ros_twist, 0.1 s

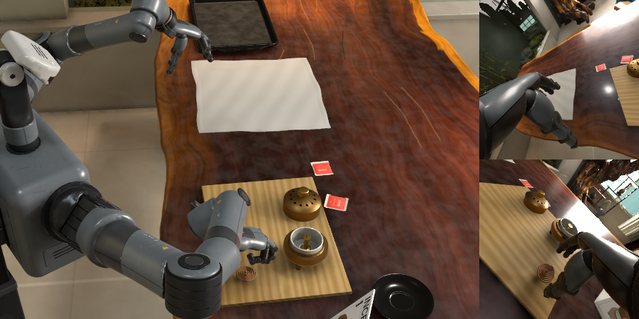R 425 -275 864, 1 0 -100, 97 -25 1, 76, tips 17 0 124, 28 92 125, 6 93 125, -13 40 66. L 578 182 1127, 0 0 -100, -100 0 0, 96, tips 17 13 122, 29 -106 123, 6 -107 125, -18 -107 121. Base. Camera -288 -1119 2100, 48 60 -64, 79 -61 3

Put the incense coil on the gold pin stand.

right_twist: {linear: {x: 0.001, y: 0.018, z: -0.063}, angular: {x: 0.00, y: -0.01, z: 0.08}}
right_gripper: {position: 0.074}
right_thumb: {thumb_x: 0.000, thumb_y: 0.000, thumb_z: 0.000}
right_index: {index_x: 0.000, index_y: -0.016, index_z: 0.001}
right_middle: {middle_x: 0.000, middle_y: -0.025, middle_z: 0.000}
right_ring: {ring_x: 0.000, ring_y: 0.000, ring_z: 0.000}
left_twist: {linear: {x: 0.000, y: 0.000, z: 0.000}, angular: {x: 0.00, y: 0.00, z: 0.00}}
left_gripper: {position: 0.096}
left_thumb: {thumb_x: 0.000, thumb_y: 0.000, thumb_z: 0.000}
left_index: {index_x: 0.000, index_y: 0.000, index_z: 0.000}
left_middle: {middle_x: 0.000, middle_y: 0.000, middle_z: 0.000}
left_ring: {ring_x: 0.000, ring_y: 0.000, ring_z: 0.000}
cmd_vel: {linear: {x: 0.000, y: 0.000}, angular: {z: 0.00}}
